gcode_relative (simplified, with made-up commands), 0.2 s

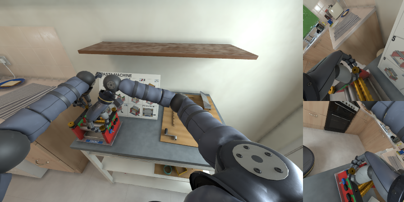R 503 -16 143, -1 0 -100, -2 100 0, 21, tips 16 28 125, 24 64 125, 6 64 125, -10 40 66, -21 39 60. L 712 24 143, 0 -1 -100, -75 -66 0, 22, tips 15 -28 125, 24 -65 125, 6 -63 125, -9 -40 66, -21 -39 60. Base. Head -33 39. Camera 122 -48 545, 65 -43 -63, -55 -84 0

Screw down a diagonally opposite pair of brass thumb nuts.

T1 G91 G1 X0.0 Y0.0 Z0.0 A0.0 B-0.3 C1.5 S16.2
T1 M100 (thumb) -0.1 -3.7 -0.7
T1 M100 (index) 0.0 -4.1 0.1
T1 M100 (middle) -0.2 -4.5 0.0
T2 G91 G1 X-0.7 Y-0.1 Z-0.1 A0.2 B0.1 C1.6 S19.0
T2 M100 (thumb) -0.2 4.3 0.2
T2 M100 (index) 0.0 3.9 0.3
T2 M100 (middle) 0.0 3.3 0.3
